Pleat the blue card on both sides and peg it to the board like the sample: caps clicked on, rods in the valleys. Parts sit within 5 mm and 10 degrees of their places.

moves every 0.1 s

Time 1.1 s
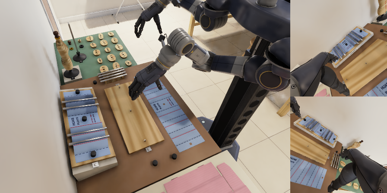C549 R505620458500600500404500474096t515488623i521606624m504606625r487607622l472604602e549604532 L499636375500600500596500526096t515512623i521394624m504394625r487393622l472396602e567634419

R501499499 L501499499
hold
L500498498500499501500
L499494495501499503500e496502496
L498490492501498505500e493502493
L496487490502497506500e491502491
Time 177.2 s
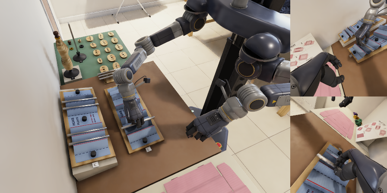C549 R489688372500600500538500408008t516536624i524559625m506559624r490543556l478542551e499645468 L546659340486598512592509539027t515474624i523432625m507432625r490460566l479461560e656602339

Rt500499500i500501500m500501500
Rt500498500i500502500m500502500
R500499501
Rt500498500r500499502l500499501
Rt500498500m500501500r500499504l501498503
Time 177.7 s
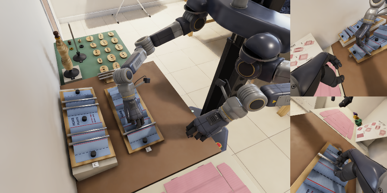C549 R489688372500600500538500408012t516533624i524561625m506561624r490542557l478541552e499645468 L546659340486598512592509539027t515474624i523432625m507432625r490460566l479461560e656602339

Ri500501501m500501501l501498506
Rt500498500m500501501r500499506
Rm500501501
R501498501r499500503l500500502
R501489501r500500502l500500502
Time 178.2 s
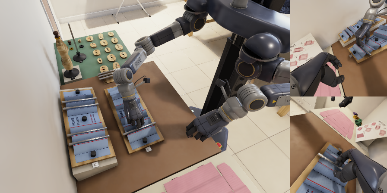C549 R489687372500600500538500408016t515531624i524562626m506562625r490541564l479539558e499644468 L546659340486598512592509539027t515474624i523432625m507432625r490460566l479461560e656602339

R500477502i500501500r500500502
R496472511500500501500
R492474521501500501500r500499501l500500501e491487514
R486479533503500501500e490488521
R482485542504500501500e492493527
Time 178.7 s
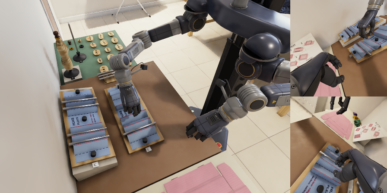C549 R484674383498600503538504408016t515531624i524563626m506562625r490540566l478539560e495639474 L546659340486598513592509538027t515474624i523432625m507432625r490460566l479461560e656602339

R480491547504500501500e494498530
R480496548504500501500e496499531
R480498548504500502500e497499530
R480499547505500502500e499498529
R480500548505499501500e500498527
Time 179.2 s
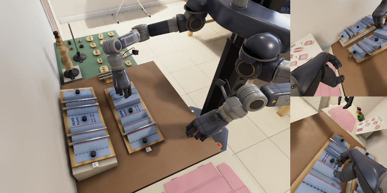C549 R473673409495599511538512408016t515531624i524563626m506562625r490540566l478539560e494638492 L546659340486598512592509539027t515474624i523432625m507432625r490460566l479461560e656603339

R479500548504499501500e501498527
R479500548504500502500e502498526
R480499547505500502500e503496524 L501499501
R480499547504500502500e503495523
R479500547504500502500
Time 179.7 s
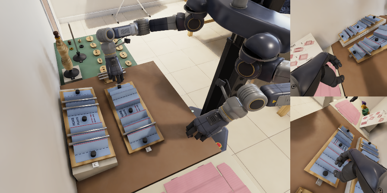C549 R461673436492598518538520410016t515531624i524563626m506562625r490540566l478539560e495637507 L546659340486598512592509539027t515474624i523432625m507432625r490460566l479461560e657603339

R479503547505500502500
R480507546505500501500
R482516544504500501500e506500517
R483525540504500502500
R486526533504500502500
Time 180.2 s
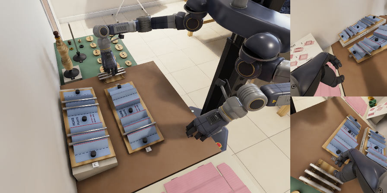C549 R450681460489596526537528412016t515531624i524563626m506562625r490540566l478539560e499637517 L546659340486598512592509539027t515474624i523432625m507432625r490460566l479461560e656602339

R490523526503500502500
R494514515502500501500
hold
R501500500
hold
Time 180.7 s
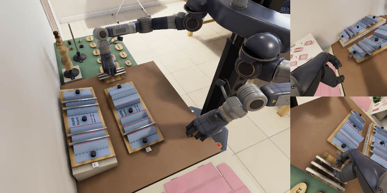C549 R448687465488595529537531412016t515531624i524563626m506562625r490540566l478539560e500640519 L546659340486598512592509539027t515474624i523432625m507432625r490460566l479461560e656602339

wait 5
R501499500
hold
hold
R501508499
R501516499
R502517500
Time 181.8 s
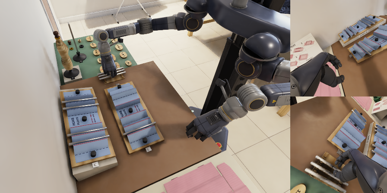C549 R448690465488595529537531412016t515531624i524563626m506562625r490540566l478539560e500641518 L546659340486598512592509539027t515474624i523432625m507432625r490460566l479461560e656602339

R501513500
R501508500
R501505500
R501503501
hold
